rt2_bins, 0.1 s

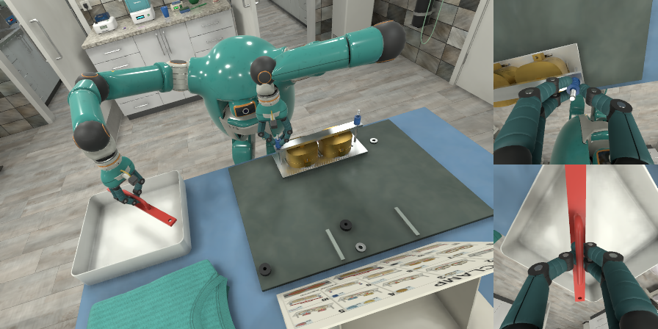R 587 -235 131, -1 -4 -100, 92 -39 1, 0, tips 0 1 142, 12 1 144, -12 1 144. L 357 161 136, -2 4 -100, 14 -99 -4, 8, tips 0 12 145, 12 -13 146, -12 -12 147. Base. Camera 1000 268 686, -68 -24 -70, -16 97 -18

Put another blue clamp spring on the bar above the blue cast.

0 128 128 128 128 128 128 255 128 128 128 128 128 128 128 128 128 128 128 128 128 128 128 255 128 128 128 128 129 128 128 128 128 128 128 128
